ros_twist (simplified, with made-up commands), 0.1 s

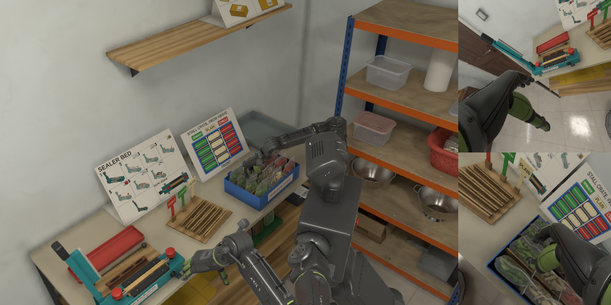R 407 -351 120, -10 4 -99, 99 -11 -11, 28, tips 15 25 124, 24 68 125, 6 68 125, -10 40 66, -21 39 59. L 308 359 345, 0 0 -100, -100 0 0, 96, tips 15 12 123, 21 -106 124, 4 -106 125, -13 -107 122, -28 -104 102. Base. Camera -59 1019 1361, 31 -74 -60, -93 -37 -4

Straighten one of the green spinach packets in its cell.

right_twist: {linear: {x: 0.000, y: 0.000, z: 0.127}, angular: {x: 0.00, y: 0.00, z: 0.00}}
right_gripper: {position: 0.026}
right_thumb: {thumb_x: 0.000, thumb_y: 0.000, thumb_z: 0.000}
right_index: {index_x: 0.000, index_y: 0.000, index_z: 0.000}
right_middle: {middle_x: 0.000, middle_y: 0.000, middle_z: 0.000}
right_ring: {ring_x: 0.000, ring_y: 0.000, ring_z: 0.000}
right_little: {little_x: 0.000, little_y: 0.000, little_z: 0.000}
left_twist: {linear: {x: 0.000, y: 0.000, z: 0.000}, angular: {x: 0.00, y: 0.00, z: 0.00}}
left_gripper: {position: 0.096}
left_thumb: {thumb_x: 0.000, thumb_y: 0.000, thumb_z: 0.000}
left_index: {index_x: 0.000, index_y: 0.000, index_z: 0.000}
left_middle: {middle_x: 0.000, middle_y: 0.000, middle_z: 0.000}
left_ring: {ring_x: 0.000, ring_y: 0.000, ring_z: 0.000}
left_little: {little_x: 0.000, little_y: 0.000, little_z: 0.000}
cmd_vel: {linear: {x: 0.000, y: 0.000}, angular: {z: 0.00}}
